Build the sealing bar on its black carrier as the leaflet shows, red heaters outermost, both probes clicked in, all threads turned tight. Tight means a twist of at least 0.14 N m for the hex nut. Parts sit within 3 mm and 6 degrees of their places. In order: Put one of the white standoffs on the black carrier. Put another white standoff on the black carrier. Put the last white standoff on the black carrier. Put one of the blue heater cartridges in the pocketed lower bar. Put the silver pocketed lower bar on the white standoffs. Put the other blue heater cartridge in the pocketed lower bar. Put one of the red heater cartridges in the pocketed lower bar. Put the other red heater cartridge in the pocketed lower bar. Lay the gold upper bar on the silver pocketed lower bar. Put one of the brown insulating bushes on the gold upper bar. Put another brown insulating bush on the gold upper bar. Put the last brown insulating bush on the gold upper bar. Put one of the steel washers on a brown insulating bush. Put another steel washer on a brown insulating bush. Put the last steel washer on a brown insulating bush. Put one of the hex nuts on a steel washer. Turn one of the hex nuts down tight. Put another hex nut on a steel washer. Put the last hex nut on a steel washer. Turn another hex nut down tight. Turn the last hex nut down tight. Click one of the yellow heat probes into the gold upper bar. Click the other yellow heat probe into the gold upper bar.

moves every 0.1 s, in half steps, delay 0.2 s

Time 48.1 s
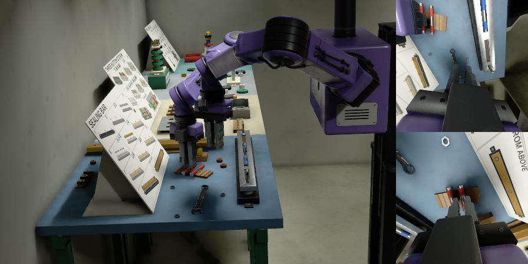C518 R481661648500600500412501548016e526584716 L502635613499600500588500452016e542553544

R498520504
R500524502
R500518502
R500510500
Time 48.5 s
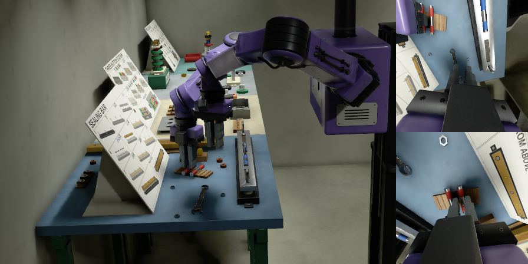C518 R481665648500600500412500548016e526585715 L502635613499600500588500452016e542553544

hold
hold
hold
R502500500502500500492
hold
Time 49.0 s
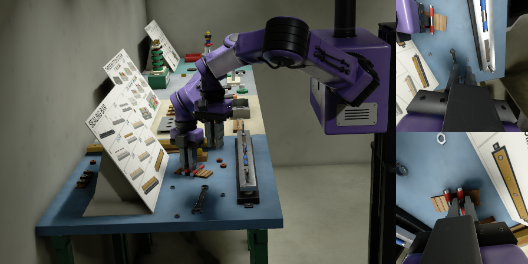C518 R481666648500600500412500548016e526586715 L502635613499600500588500452016e542553544

R500498500
hold
hold
hold
R500486500
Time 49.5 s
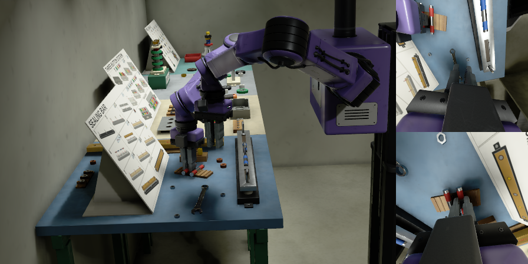C518 R481666648500600501412499548011e526586715 L502635613499600500588500452016e542553544

R502470500e502490510
R506444504
R514428514500498500500 L500502502
R537432533500490500500 L496506510
R561450554500480500500e522464581 L491512522
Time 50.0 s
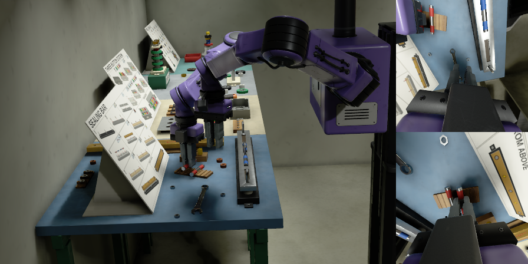C518 R482661649499600500412499548011e526583716 L502635613499600500588500452016e542553544

R582466572500474498500e531474599 L481522544
R590474580500474498500e541480607 L474534565
R594478584500474498500 L464544583
R596480582500474498500 L460550591502500500500e442530588
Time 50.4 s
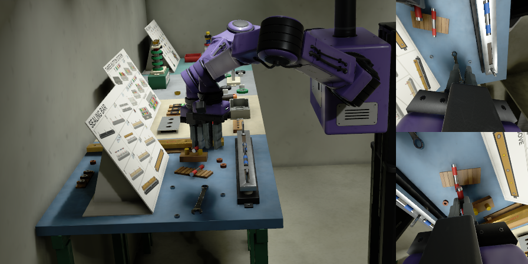C518 R494649659499600500407499537011e532574735 L500638618500600500588500452016e536553552

R596480582502472498500 L458554595e444540591
R594480582502472498500 L460556593e452544591
R590480578502474498500 L466562577e462546581
R582482570502478498500 L475566559e472546563
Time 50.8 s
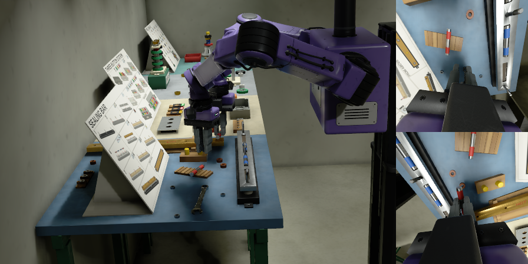C518 R511645675498600499402498520011e544572754 L492648635501600500588499452016e526560570

R563488552502482496500 L487558532e481540537
R541492533502488496500 L494542512e490524518
R520496515502494498500 L498522500e496510504
R508498506
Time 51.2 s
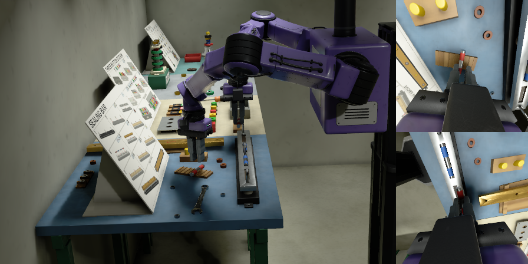C518 R525642687499600499400499506011e556573765 L488660646501600500588499452016e521567579

hold
L500500500
hold
L498504498500498500500
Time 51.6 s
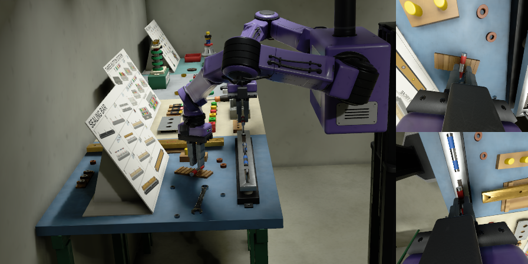C518 R527642689499600500400499505011e557573766 L488661645500600500588500452016e521568579

L498512496
L500520496
L500524498
L500520500
hold
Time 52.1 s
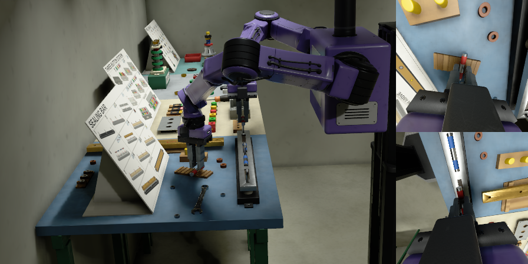C518 R527642689499600500400499505011e556573766 L487664645500600500588500452016e521569579

hold
hold
L500500500500500500492
hold
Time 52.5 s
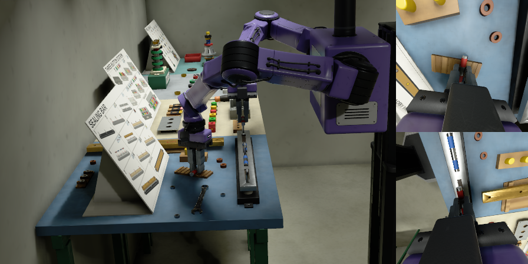C518 R527642689499600500400499505011e556573766 L487666645500600500588500452016e520570579

L500500500
hold
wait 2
L500490500
L500476500
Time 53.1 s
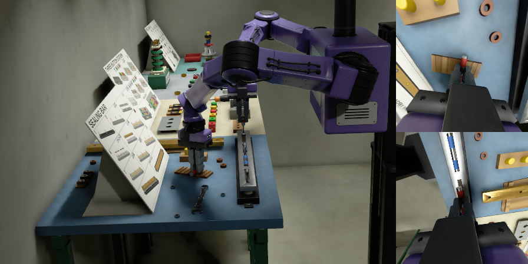C518 R527642689499600500400499505011e556573766 L487666645500600500588500452011e520570579

L502452498
L508434492e513466480
L521432473500492500500e519458463
L535442453498484500500e527454447
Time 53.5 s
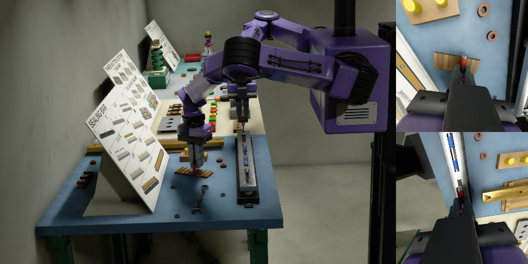C518 R527642689499600500400499505011e556573766 L487660645500600500588500452011e521567579

L550458433498478500500
L562470420500474498500
L574476418500474498500
L580476420500474498500
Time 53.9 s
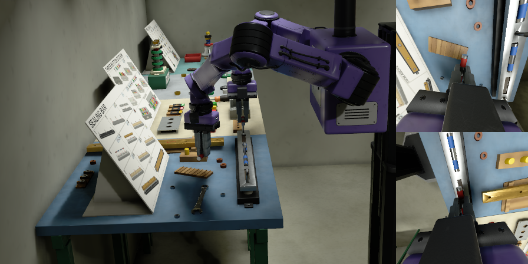C518 R527642689499600500400499505011e557573766 L496649633499600500593501464011e529556565

L582476424498472498500e560466424
L584476430498470498500e562474428
L578478438498470498500
L571482446498474498500
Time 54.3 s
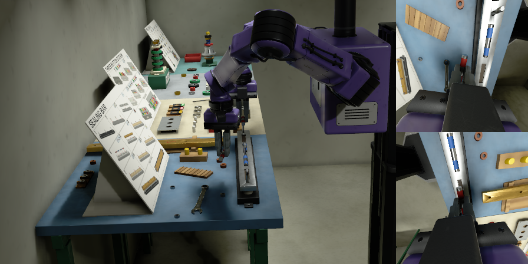C518 R527642689499600500400499505011e557573766 L512644619499600500598501482011e540550550

L553488461498482498500
L535492475498488498500
L516496488
hold
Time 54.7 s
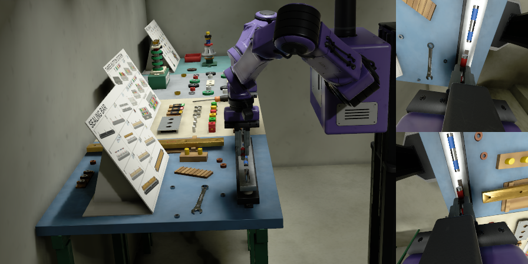C518 R527642689499600500400499505011e557573766 L523642611499600500600501495011e550547542

hold
hold
L502500500
R500504500 L502504500
R500514500 L502514498
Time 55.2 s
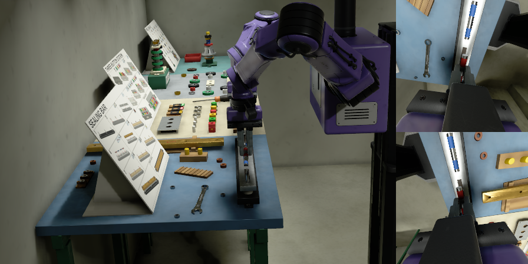C518 R527642689499600500400499505011e557573766 L523641611500600500600500496011e550547542

R500532500 L500532498
R500550502 L500552498e474522505
R502558502500500498500 L500560498502502500500
R500552502 L502554498
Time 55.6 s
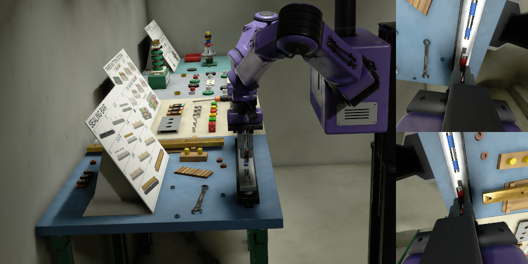C518 R527644689499600500400499505011e556574766 L523644610500600499600500496011e549547543

R500538500 L502538500
R500526500 L502524500
R502514500 L500514500
hold
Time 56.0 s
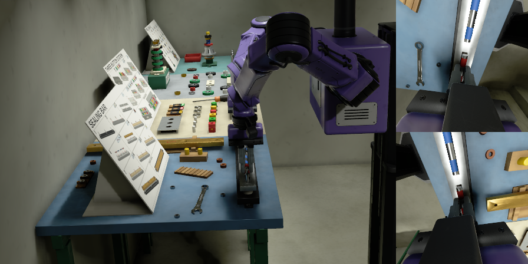C518 R527654689501600500400501505011e554578765 L524655610500600500600500495011e544552544

hold
R500500500
hold
R500500500500500500508 L500500500500500500508
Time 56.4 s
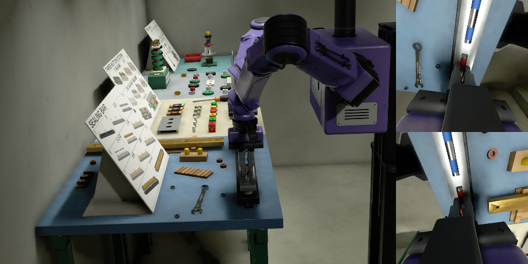C518 R527656689500600500400500505011e554579765 L523656610500600500600500495011e543552545

hold
hold
hold
hold
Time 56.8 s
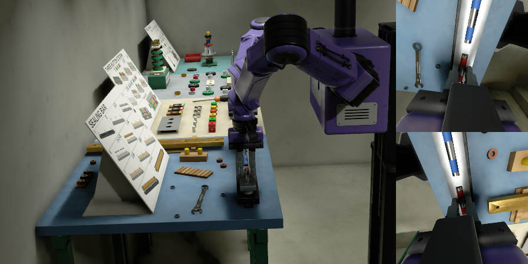C518 R527656689500600500400500505019e554579765 L523656610500600500600500495019e543552545

hold
R500486500 L500486500
R500470500e508494508 L500470502
R496446500 L500446504
R494432502500498500539 L498432510500500500515e528476491
R484440504500492500500 L491438532e508476516
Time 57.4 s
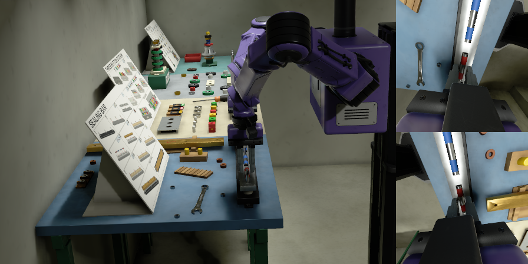C518 R527651689500600500400500505019e555578766 L523651610500600500600500495019e545550544

R474462505500484500500 L481460556e479478547
R456486509500474500500 L470486585e452482581
R442500513500464500500 L465502605e441492602
R434508516500460500500 L463510617e439502612
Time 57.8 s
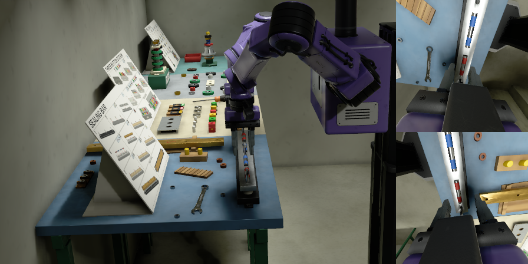C518 R524643689500600500400500498058e556574766 L521642617500600500600500495034e546546547

R430510516500458500500 L465512619e447512611
R428510514500456500500 L465512617e455520609
R426512514500456500500 L465516613e463526603
R426512516500456502500 L470532593e466534589
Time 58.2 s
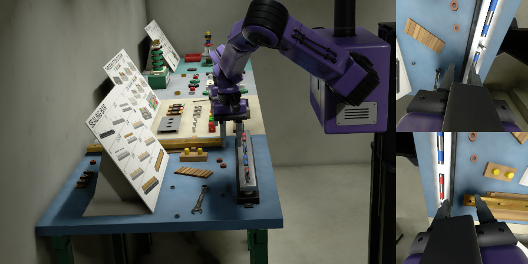C518 R509644693501600500405501467058e552578763 L513644642501600499600499495034e532547573

R426512516500456502500 L478552571e472540571
R426512516500456502500 L487574538e473546551
R426512514500458502500 L494584514e477546535
R426512514500458502500 L498572500e483536520
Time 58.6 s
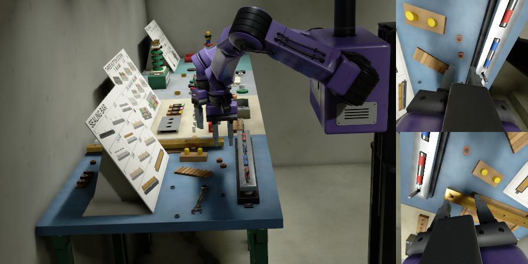C518 R497646695501600500417501444058e548580761 L509651656501600499600499495034e528552585

R426510514500456502500 L498550498e490524512
R428512514500456502500 L498524498e496512506
R428512514500456502500 L500510500e498506502
R426512516500458502500 Le498502500
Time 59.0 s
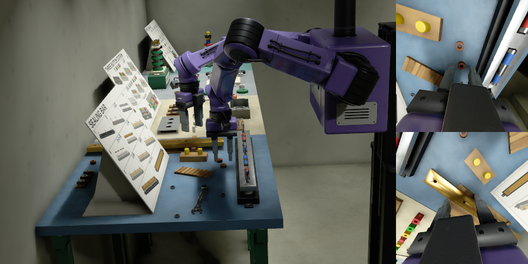C518 R481649698501600500439501420058e542585754 L508664657500600500600500495034e524559591

R426510516500458502500
R426512516500456502500
R426512514500456502500
R430514514500458502500
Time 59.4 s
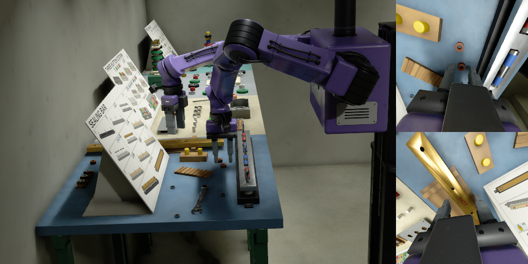C518 R468651701501600500461500408058e538588749 L508664657500600500600500495034e524560591

R434512514500460502500e475526445
R446516511500466502500e481522450
R460520507500474502500e483518456
R474526505e493514472
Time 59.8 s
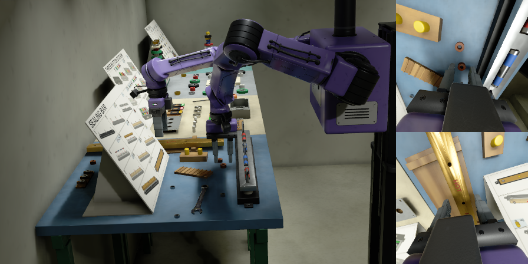C518 R455653703501600500488500401058e532592738 L508664657500600500600500495034e524560590

R484528502
R492520502500498502500
hold
hold
